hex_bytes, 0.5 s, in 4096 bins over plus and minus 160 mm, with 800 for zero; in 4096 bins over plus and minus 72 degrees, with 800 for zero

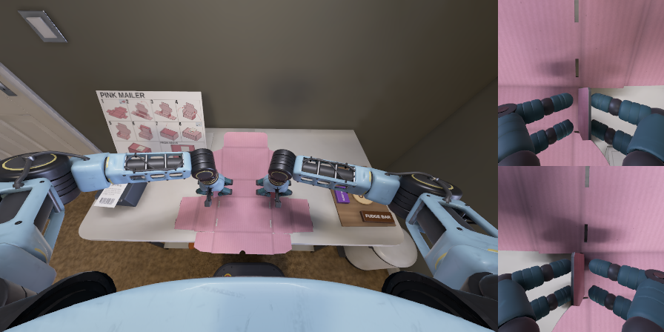R 92 593 289, 0 99 12, -100 0 1, 17, tips 19 -17 109, 19 16 109, -19 16 109, -19 -16 109. L -126 593 292, 0 99 12, -100 0 2, 17, tips 19 17 109, 19 -16 109, -19 -17 108, -19 16 109. Base. Head 0 55. Camera 637, 0 82 57, 100 0 0

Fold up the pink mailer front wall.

88D80A5FA7FE81B7FFB258007AF80E80084680F80084580F8007B680F8857F35FD80281C800B398008488068007B98078007B8807800847807800800800800800
